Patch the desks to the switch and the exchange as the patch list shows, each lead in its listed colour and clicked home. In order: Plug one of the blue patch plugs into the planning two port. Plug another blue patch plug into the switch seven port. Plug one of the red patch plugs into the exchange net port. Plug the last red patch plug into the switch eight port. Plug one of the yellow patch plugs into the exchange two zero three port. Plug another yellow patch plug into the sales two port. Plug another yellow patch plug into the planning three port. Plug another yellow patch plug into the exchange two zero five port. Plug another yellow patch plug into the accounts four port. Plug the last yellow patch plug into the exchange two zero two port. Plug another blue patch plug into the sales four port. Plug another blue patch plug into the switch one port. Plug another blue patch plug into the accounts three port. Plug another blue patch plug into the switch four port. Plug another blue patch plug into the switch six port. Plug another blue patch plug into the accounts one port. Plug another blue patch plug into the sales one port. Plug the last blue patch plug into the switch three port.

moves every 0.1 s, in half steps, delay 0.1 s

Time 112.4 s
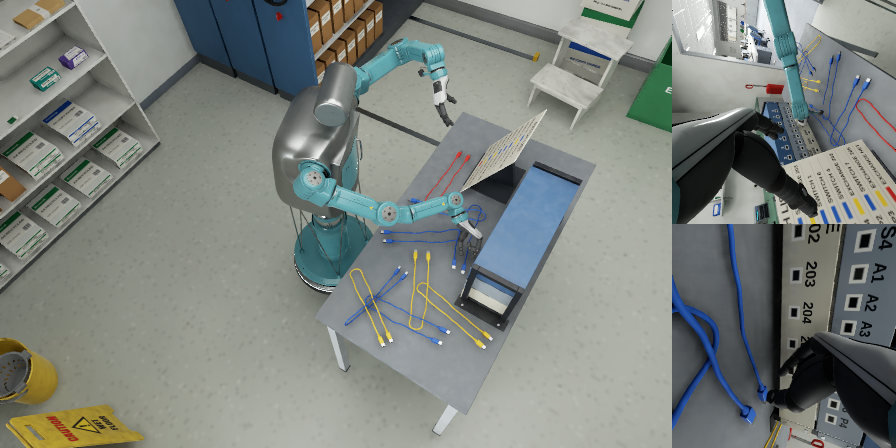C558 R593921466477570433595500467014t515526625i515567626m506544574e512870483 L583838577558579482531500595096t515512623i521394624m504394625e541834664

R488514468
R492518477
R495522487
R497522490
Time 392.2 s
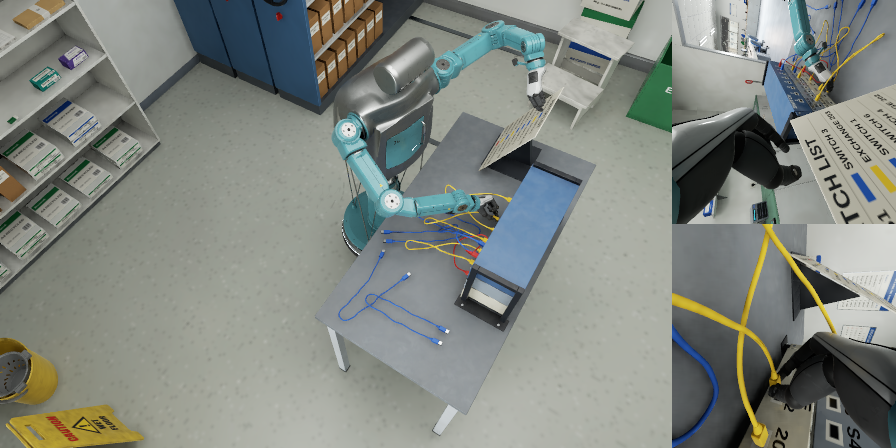C558 R627918508559570459558499582003t516533624i516557626m506545563e518866496 L666836577552582477540500592014t515474624i515433626m507456574e638828671

R510500494
R510500494
R508500493
R508500493
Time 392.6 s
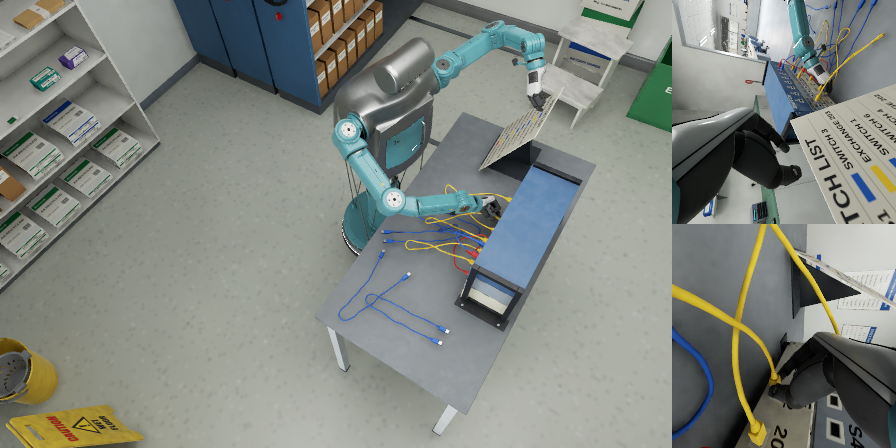C558 R629918506559570459558499582003t516533624i516557626m506545563e520865496 L666836577552582477540500592014t515474624i515433626m507456574e638828671

R508500493
R509500492
R509500492
hold
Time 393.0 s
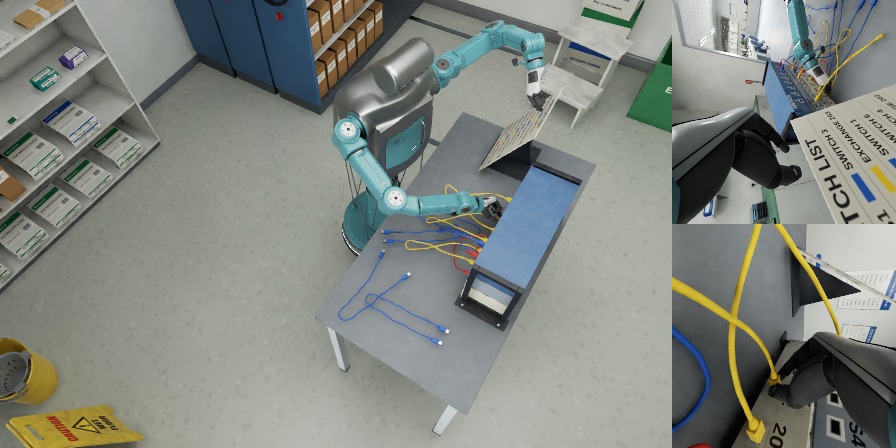C558 R631918505559570459557499582003t516533624i517557626m506545563e522864497 L666836578552582477540500592014t515474624i515433626m507456574e638828671

R504500495
hold
hold
R509502492500498500500t502530487i505470484
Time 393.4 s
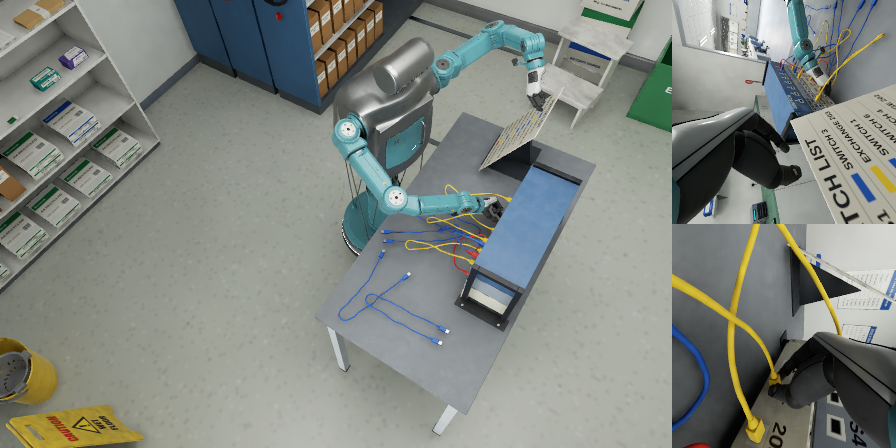C558 R631918505558570459557499582003t516533624i517557626m506545563e522864497 L666836578552582477540500592014t515474624i515433626m507456574e638828671

R514500488t502532486i506468483
R519500485497498499500
R521500484
R515502487499498498500t503532486
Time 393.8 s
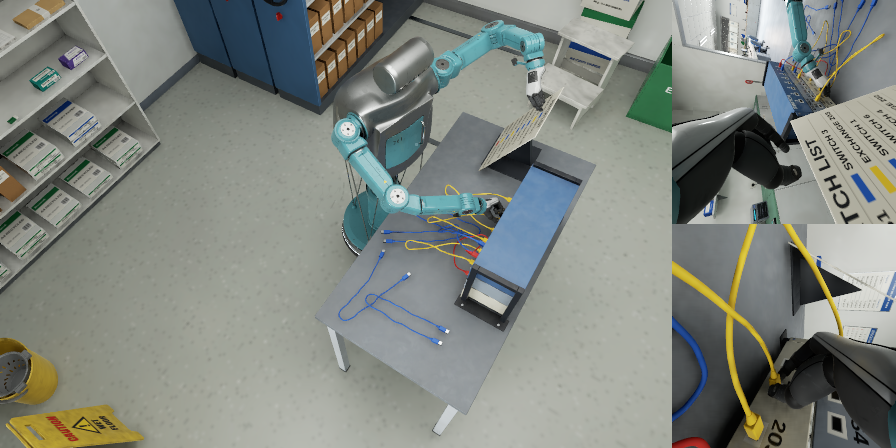C558 R632918504559570460556500583003t517533624i517556625m506545563e524864499 L666836578553582477540500592014t515474624i515433626m507456574e638828671

R515500482499498498500
R517500486499502498500
R518500487499506498500e512490505
hold
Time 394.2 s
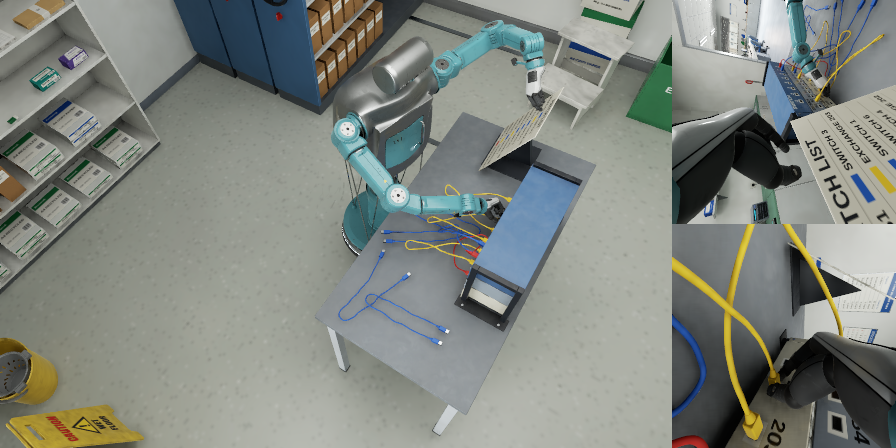C558 R633918504558571460556500583003t518533624i517556625m506545563e525863499 L665836578553582477540500592014t515474624i515433626m507456574e638828671

R517500486498500497500
hold
hold
hold
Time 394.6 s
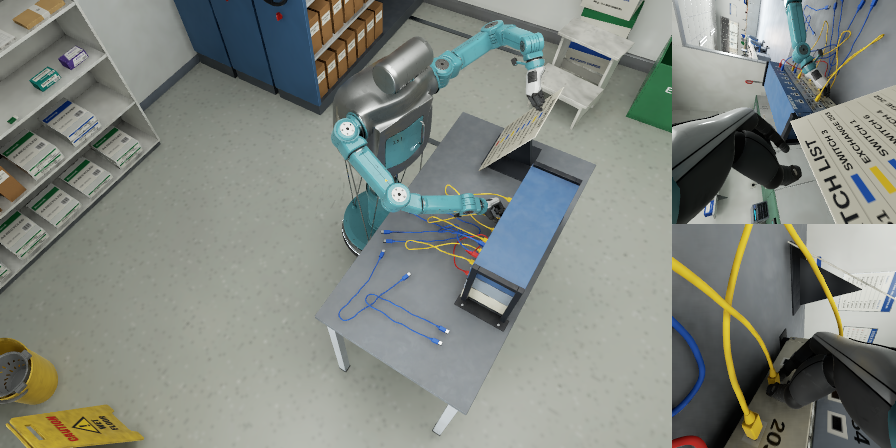C558 R633918504559571461556500583003t519533624i517555625m506545563e525863499 L665836578553582477540500592014t515474624i515433626m507456574e638828671

R505500493t500517494i503484493
R496500498t500501500i500499500
R495500499t500499500i499501500
R497500499500500500500t500498500i498501500
